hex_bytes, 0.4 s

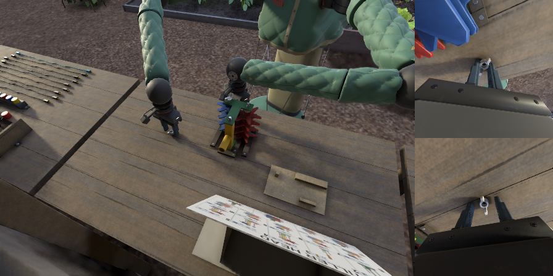R -190 680 576, 0 100 -1, -82 1 57, 47. L 84 683 680, 0 100 0, -55 0 84, 18. Camera 698, -5 79 61, 100 6 0

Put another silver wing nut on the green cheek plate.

80480080580080080093380280361A8087FD75AFFF
